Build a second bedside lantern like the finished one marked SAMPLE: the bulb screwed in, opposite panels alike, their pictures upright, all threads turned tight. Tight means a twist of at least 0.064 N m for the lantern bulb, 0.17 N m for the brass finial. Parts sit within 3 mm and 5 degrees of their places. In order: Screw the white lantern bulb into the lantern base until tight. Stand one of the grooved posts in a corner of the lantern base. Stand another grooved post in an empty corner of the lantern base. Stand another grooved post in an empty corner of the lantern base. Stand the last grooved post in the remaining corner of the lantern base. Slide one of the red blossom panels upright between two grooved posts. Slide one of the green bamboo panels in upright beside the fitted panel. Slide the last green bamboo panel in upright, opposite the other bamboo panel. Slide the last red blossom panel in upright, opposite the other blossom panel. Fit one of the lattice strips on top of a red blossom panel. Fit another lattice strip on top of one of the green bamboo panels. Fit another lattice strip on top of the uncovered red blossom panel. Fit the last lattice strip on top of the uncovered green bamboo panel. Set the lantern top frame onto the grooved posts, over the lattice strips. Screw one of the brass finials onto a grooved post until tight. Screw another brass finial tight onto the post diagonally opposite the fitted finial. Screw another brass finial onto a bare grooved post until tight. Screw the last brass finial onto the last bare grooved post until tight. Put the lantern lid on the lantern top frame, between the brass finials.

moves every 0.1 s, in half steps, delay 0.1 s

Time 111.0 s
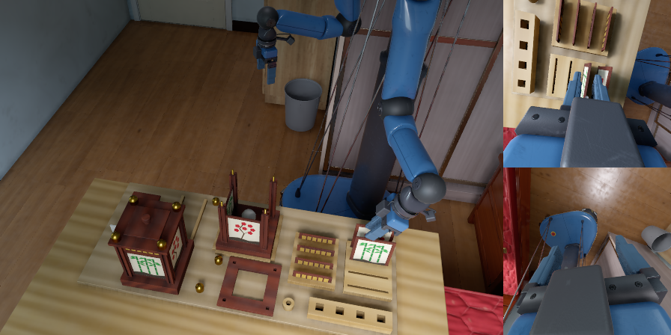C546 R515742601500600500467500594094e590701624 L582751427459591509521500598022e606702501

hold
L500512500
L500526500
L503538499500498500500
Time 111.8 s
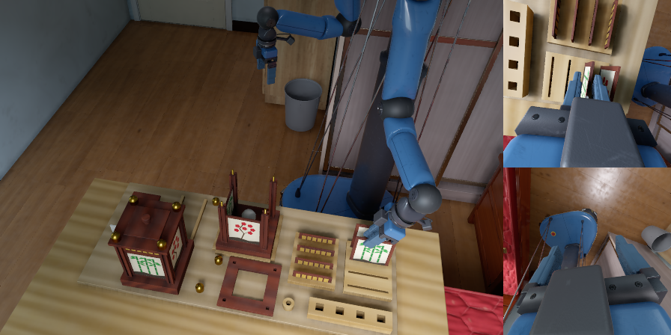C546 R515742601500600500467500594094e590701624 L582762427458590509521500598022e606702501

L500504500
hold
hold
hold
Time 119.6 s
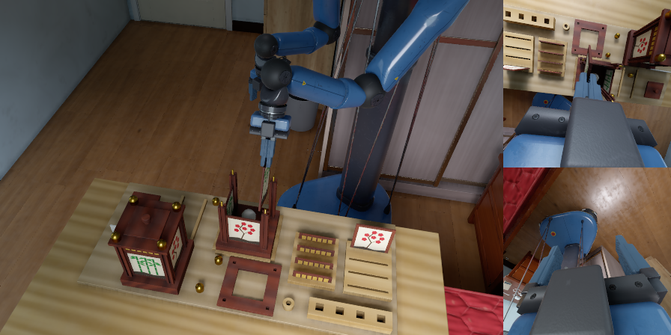C546 R513742556500600500427500568094e568701610 L510704447490591459403500524004e582685500

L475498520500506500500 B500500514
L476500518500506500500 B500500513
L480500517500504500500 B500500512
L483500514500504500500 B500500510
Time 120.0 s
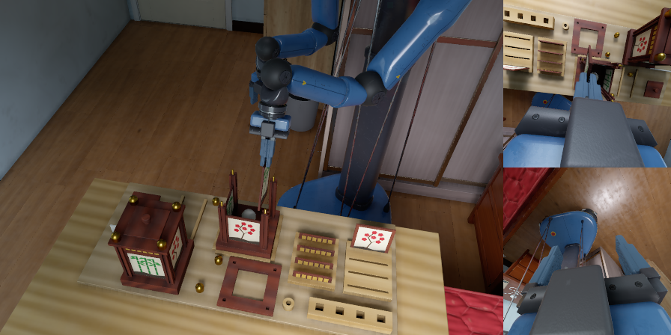C546 R513742551500600500424500565094e567701609 L510704447490591459403500524004e583683500

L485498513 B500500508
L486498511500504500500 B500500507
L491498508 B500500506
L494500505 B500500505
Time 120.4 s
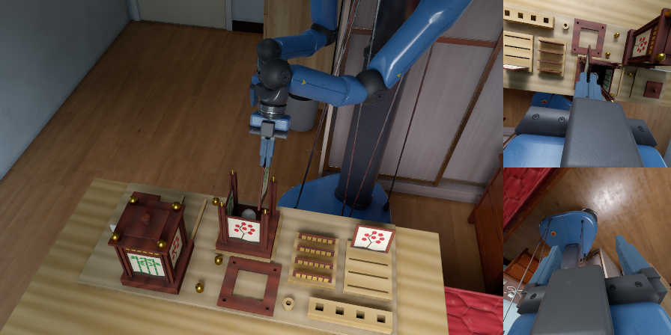C546 R514742549500600500422500563094e566701607 L510704447490591459403500524004e583682501

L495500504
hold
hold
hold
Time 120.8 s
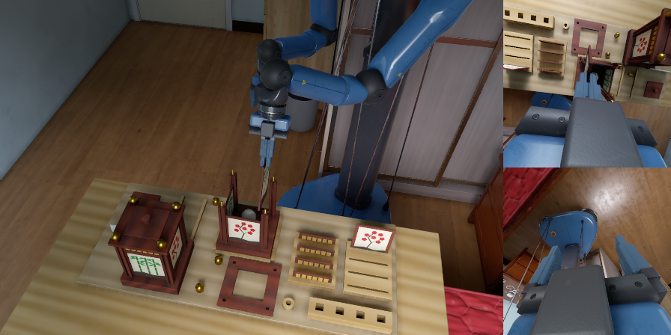C546 R514742548500600500422500562094e566701607 L510704447490591459403500523004e583682501

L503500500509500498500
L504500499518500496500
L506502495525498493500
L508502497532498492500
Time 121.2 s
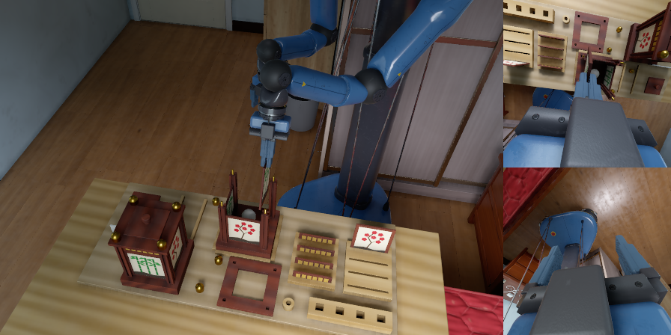C546 R514742548500600500422500562094e566701607 L510705447492594467403500523004e582680499

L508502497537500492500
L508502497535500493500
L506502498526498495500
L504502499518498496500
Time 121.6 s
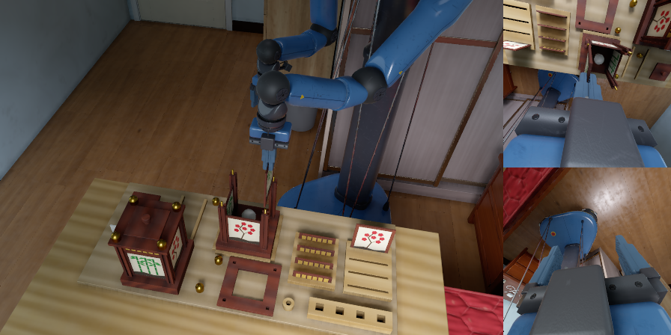C546 R514742548500600500422500562094e566701607 L512705446498600493403500522004e578673490

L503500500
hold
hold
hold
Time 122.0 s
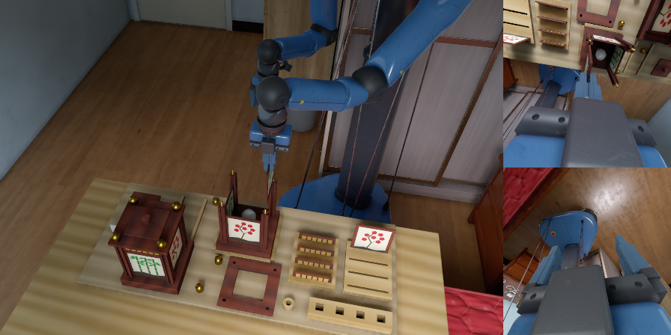C546 R514742548500600500422500562094e566701607 L512706446499600498402500522004e577671488

L500512500
L500524500500502500500
L502526499
L502524499
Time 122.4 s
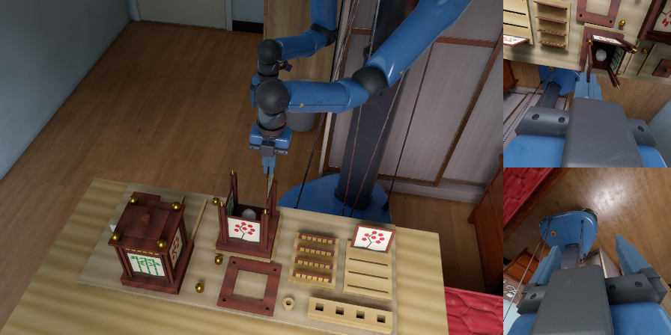C546 R514742548500600500422500562094e566701607 L512709446500600498403500523004e578672488

L500522500
L500524500
L500536500
L501552502
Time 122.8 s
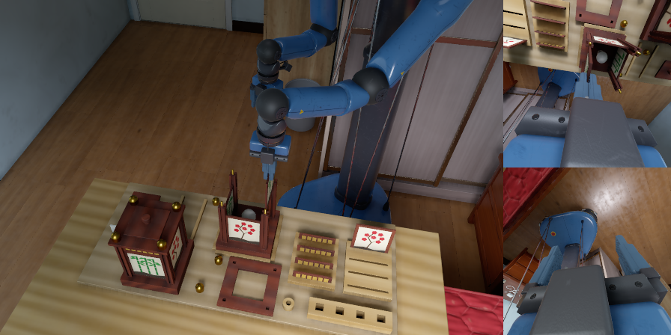C546 R514742548500600500422500562094e566701607 L512715446499600498403500523004e579673488

L501564502
L500572500
L500574500
L500574500
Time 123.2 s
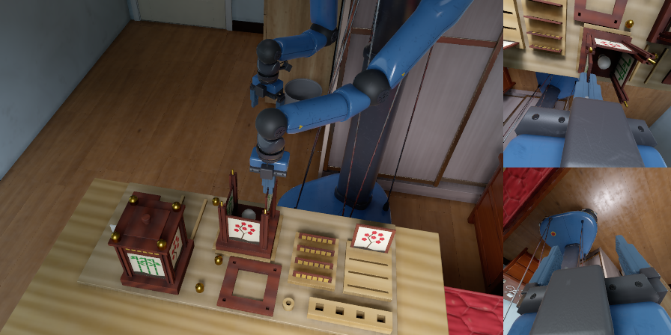C546 R514742548500600500422500562094e566701607 L512730446500600498403500523004e580674489

L500574500
L500572500
L500562500
L501548502
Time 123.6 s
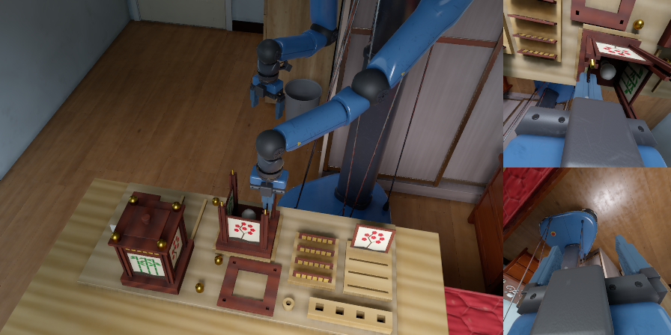C546 R514742548500600500422500562094e566701607 L512747446500600498403500522004e579674489

L500534500
L500522500
L501510502
hold
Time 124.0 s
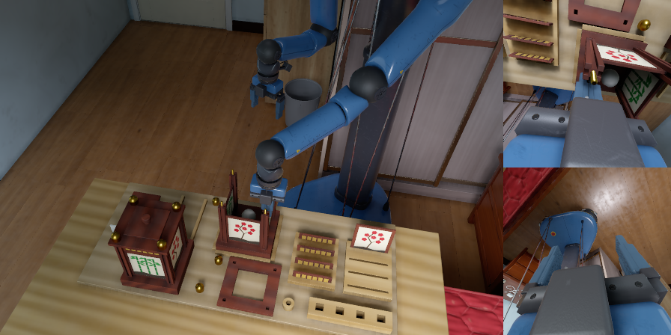C546 R514742548500600500422500562094e566701607 L512753446499600498403500522004e577671488

hold
hold
L500504500502500499518
hold
L503504500500500500500
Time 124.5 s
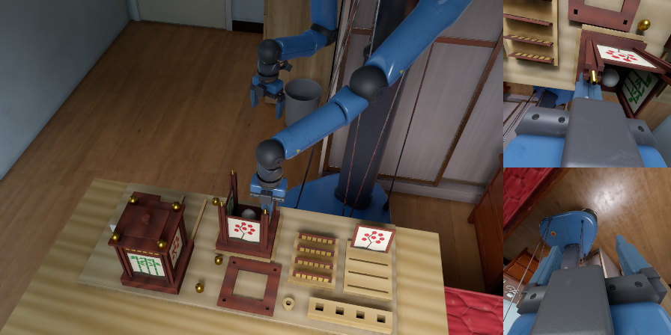C546 R514742548500600500422500562094e566701607 L512753446499600498403500523004e577670487

hold
L500500500
hold
L500492500
